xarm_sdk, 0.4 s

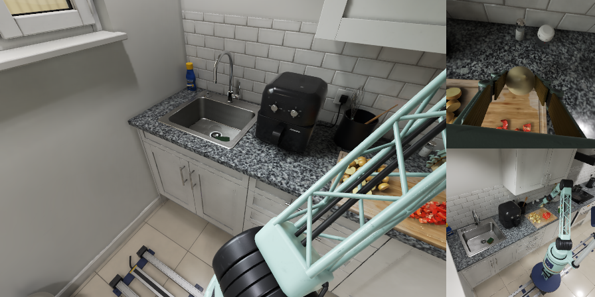R -432 -825 1013, -5 -51 -86, -100 8 2, 71. Base. Camera 24 138 1605, 40 -65 -65, -85 -53 0
arm.set_servo_cartesian([-431.7, -824.9, 1013.0, 179.0, -30.9, -93.8])
arm.set_gripper_position(345)
base.move(0.0, 0.0, 0.0)

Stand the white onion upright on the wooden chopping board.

arm.set_servo_cartesian([-371.7, -775.6, 992.3, 180.1, -30.2, -91.6])
arm.set_gripper_position(300)
base.move(-0.1, 0.0, 0.0)
